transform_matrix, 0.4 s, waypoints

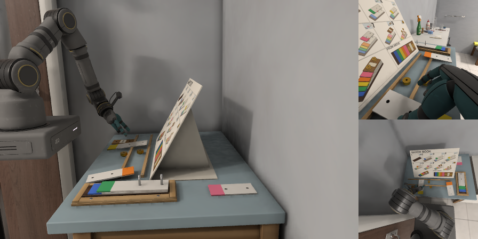R 348 190 847, 67 1 -75, 1 -100 -1, 44, tips 13 1 105, 13 77 105, 5 36 63. Base. Camera 531 -842 1101, 3 98 -20, 100 -3 -3
matrix: 0.746 0.009 0.666 0.348 0.003 -1.000 0.010 0.190 0.666 -0.006 -0.746 0.847; gripper: 0.044; thumb: 0.013 0.001 0.105; index: 0.013 0.077 0.105; middle: 0.005 0.036 0.063
base: 0.000 0.000 0.000

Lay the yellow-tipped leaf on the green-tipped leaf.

matrix: 0.753 0.001 0.659 0.348 0.001 -1.000 0.000 0.193 0.659 0.001 -0.753 0.796; index: 0.013 0.078 0.105; middle: 0.005 0.037 0.063
